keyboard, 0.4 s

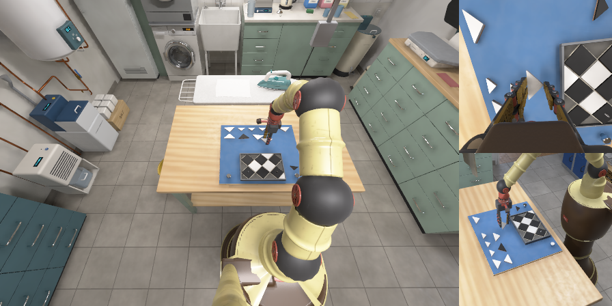R 244 845 607, 0 100 1, -6 1 -100, 38. Base. Camera 1809, 0 86 51, 100 0 0

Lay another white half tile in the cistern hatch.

> a62 f4 s70 q3 x5
